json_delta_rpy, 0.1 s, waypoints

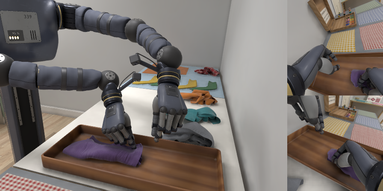R 631 134 40, 39 31 -87, 61 -79 0, 0, tips 12 39 125, 17 50 125, 6 45 63, -10 43 56, -22 42 51. L 725 134 119, -6 -25 -97, -86 50 -8, 6, tips 15 -32 124, 16 -62 125, 6 -44 75, -10 -40 66, -22 -39 60. Base. Camera 1056 -220 401, -69 64 -34, 67 74 4

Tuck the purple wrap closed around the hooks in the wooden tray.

{"right": {"position": {"x": -3.7, "y": 3.8, "z": -1.2}, "thumb": {"thumb_x": 5.4, "thumb_y": 20.5, "thumb_z": -7.3}, "index": {"index_x": 3.3, "index_y": -19.3, "index_z": -9.1}, "middle": {"middle_x": 0.0, "middle_y": -0.2, "middle_z": 0.6}, "ring": {"ring_x": -0.1, "ring_y": 0.2, "ring_z": -0.2}, "little": {"little_x": 0.4, "little_y": 0.0, "little_z": 0.0}}, "left": {"position": {"x": -0.3, "y": -0.2, "z": -0.7}, "rotation": {"roll": 0.1, "pitch": 0.1, "yaw": -0.6}, "thumb": {"thumb_x": 0.1, "thumb_y": -0.4, "thumb_z": 0.0}, "index": {"index_x": -0.1, "index_y": -0.4, "index_z": 0.0}, "middle": {"middle_x": -0.1, "middle_y": -0.1, "middle_z": -1.6}, "ring": {"ring_x": -0.3, "ring_y": -0.2, "ring_z": 0.0}, "little": {"little_x": 0.5, "little_y": -0.2, "little_z": -0.9}}, "base": {"forward": 0.0, "left": 0.0, "turn_left": -0.1}}
